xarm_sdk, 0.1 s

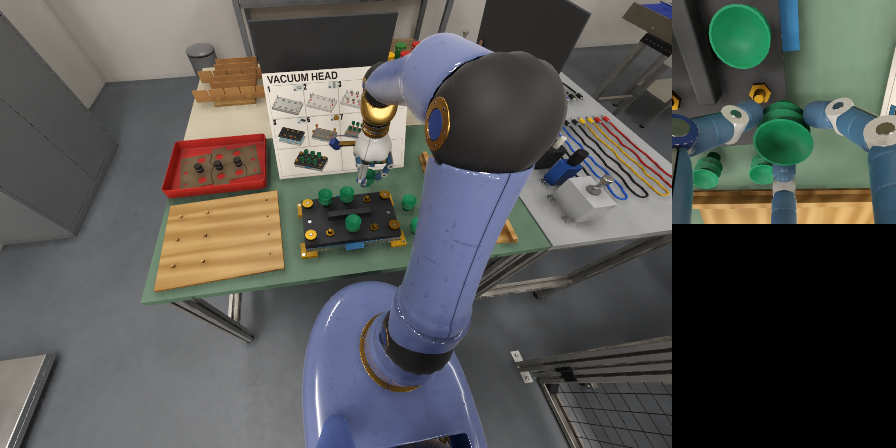R 473 -17 121, 2 0 -100, 82 -58 2, 34, tips 0 -25 146, 21 12 146, -23 13 146. Base. Head -9 57. Camera 8 141 635, 53 -8 -84, -15 -99 0
arm.set_servo_cartesian([473.4, -17.0, 121.0, 179.1, -0.5, 54.8])
arm.set_gripper_position(206)
arm.move_thumb(0.0, -25.3, 146.4)
arm.move_index(21.0, 11.9, 146.4)
arm.move_middle(-22.5, 13.1, 146.2)
base.move(0.0, 0.0, 0.0)
head.move(-8.6, 57.4)

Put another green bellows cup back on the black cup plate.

arm.set_servo_cartesian([451.1, -16.7, 117.7, 179.6, -0.3, 59.0])
arm.set_gripper_position(119)
arm.move_thumb(0.0, -23.4, 146.2)
arm.move_index(17.1, 9.7, 145.3)
arm.move_middle(-18.6, 10.8, 144.8)
base.move(0.0, -0.1, 0.0)
head.move(-8.5, 57.2)
